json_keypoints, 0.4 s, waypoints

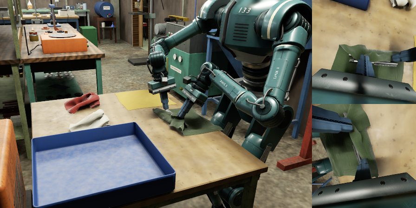R 376 -72 53, -16 12 -98, 99 3 -16, 0. L 352 30 52, 53 -7 -85, -3 -100 6, 2. Base. Camera 873 958 518, -37 -85 -37, -92 40 2
{"right": {"points": [394.8, -86.8, 170.6, 366.0, -72.1, 54.6, 385.7, -71.6, 51.5]}, "left": {"points": [288.9, 38.2, 153.3, 351.7, 19.2, 52.2, 352.5, 41.3, 51.0]}, "base": [0.0, 0.0, 0.000]}

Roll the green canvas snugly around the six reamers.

{"right": {"points": [401.7, -74.8, 181.7, 382.6, -54.0, 64.6, 402.6, -53.6, 63.1]}, "left": {"points": [294.1, 64.0, 153.2, 353.4, 22.5, 56.7, 354.0, 45.4, 50.1]}, "base": [-0.2, 0.1, 0.000]}
